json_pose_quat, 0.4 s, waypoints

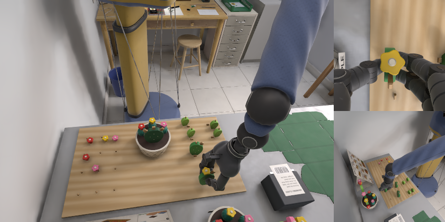R 508 -820 91, -22 -10 -97, -39 92 0, 10, tips 0 -17 176, 15 15 178, -15 16 177. Base. Camera 411 -1126 740, -15 65 -75, 96 28 4
{"arm": {"position": [0.508, -0.820, 0.091], "rotation": [0.119, 0.196, -0.973, 0.026], "gripper": 0.010, "thumb": [0.000, -0.017, 0.176], "index": [0.015, 0.015, 0.178], "middle": [-0.015, 0.016, 0.177]}, "base": [0.000, 0.000, 0.000]}

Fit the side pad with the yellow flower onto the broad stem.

{"arm": {"position": [0.363, -0.805, 0.165], "rotation": [-0.040, 0.199, -0.979, -0.020], "gripper": 0.000, "thumb": [0.000, 0.003, 0.167], "index": [0.015, 0.000, 0.171], "middle": [-0.015, 0.002, 0.171]}}
